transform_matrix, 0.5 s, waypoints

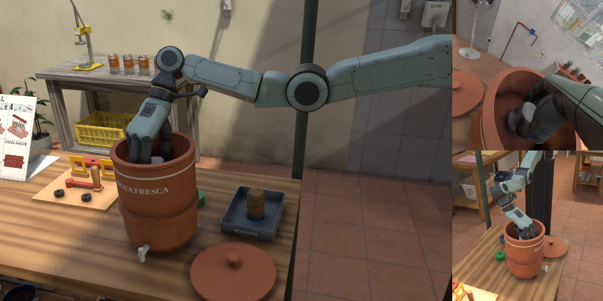R 835 -52 227, 0 0 -100, 51 86 0, 43, tips 20 24 148, 31 87 150, 8 87 149, -13 48 76. Camera 666 775 681, -1 -89 -45, -100 2 -1
matrix: -0.862 0.507 0.004 0.835 0.507 0.862 0.000 -0.052 -0.003 0.002 -1.000 0.227; gripper: 0.043; thumb: 0.020 0.024 0.148; index: 0.031 0.087 0.150; middle: 0.008 0.087 0.149; ring: -0.013 0.048 0.076

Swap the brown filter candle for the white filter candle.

matrix: -0.790 0.614 0.002 0.836 0.614 0.790 -0.001 -0.052 -0.003 0.000 -1.000 0.228; gripper: 0.028; thumb: 0.022 0.050 0.143; index: 0.030 0.074 0.148; middle: 0.008 0.076 0.146; ring: -0.013 0.049 0.071
